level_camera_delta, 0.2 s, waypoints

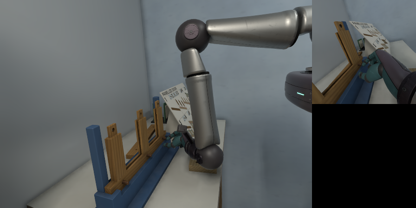R 22 301 657, -73 43 53, 41 -34 84, 11, tips 15 28 125, 15 65 126, 6 43 74, -10 41 66, -21 39 60. Base. Camera 377, -2 21 98, 100 9 0

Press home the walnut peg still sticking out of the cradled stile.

R510501496500499500501t500500500i500502501m500500500r500500500l500500500 B500500500
